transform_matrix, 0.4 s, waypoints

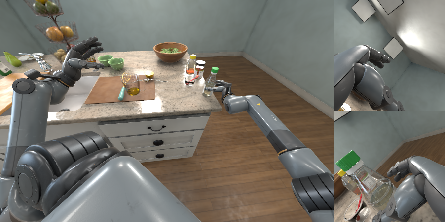R 735 195 82, 24 92 -31, 97 -25 0, 86, tips 17 -3 124, 28 98 125, 6 99 125, -17 100 121. L 295 529 317, 82 -56 11, -47 -77 -43, 96, tips 17 13 122, 29 -106 123, 6 -107 125, -18 -107 121. Camera 112 51 477, 53 43 -73, 63 -78 0
right matrix: 0.072 0.969 0.236 0.735 0.298 -0.247 0.922 0.195 0.952 0.004 -0.306 0.082; gripper: 0.086; thumb: 0.017 -0.003 0.124; index: 0.028 0.098 0.125; middle: 0.006 0.099 0.125; ring: -0.017 0.100 0.121
left matrix: -0.324 -0.467 0.823 0.295 -0.299 -0.775 -0.557 0.529 0.898 -0.426 0.112 0.317; gripper: 0.096; thumb: 0.017 0.013 0.122; index: 0.029 -0.106 0.123; middle: 0.006 -0.107 0.125; ring: -0.018 -0.107 0.121

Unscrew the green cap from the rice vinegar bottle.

right matrix: 0.080 0.967 0.242 0.745 0.294 -0.255 0.921 0.229 0.952 -0.002 -0.305 0.071; gripper: 0.087; thumb: 0.017 -0.006 0.123; index: 0.028 0.099 0.125; ring: -0.018 0.100 0.121
left matrix: -0.325 -0.468 0.822 0.295 -0.299 -0.774 -0.559 0.529 0.897 -0.427 0.112 0.318
